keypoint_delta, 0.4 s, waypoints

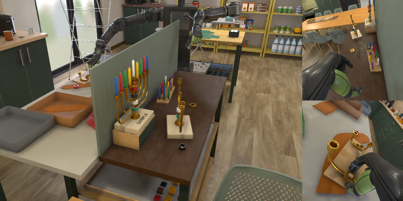R -416 693 1859, 7 100 -4, -56 1 -83, 35, tips 15 22 124, 24 72 125, 7 72 125, -10 41 66, -22 39 60. L 259 447 1744, -37 93 -4, -10 0 100, 37, tips 15 -11 124, 15 -82 125, 6 -44 74, -10 -40 66, -22 -39 60. Base. Camera 1542, 0 45 89, 100 0 0

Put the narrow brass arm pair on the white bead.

R500501500493500491506500510t500506500i500494500m500493500r500500500l500500500 L500500499499500501499500501t500500500i500499500m499500500r500500500l500500500 B500500500
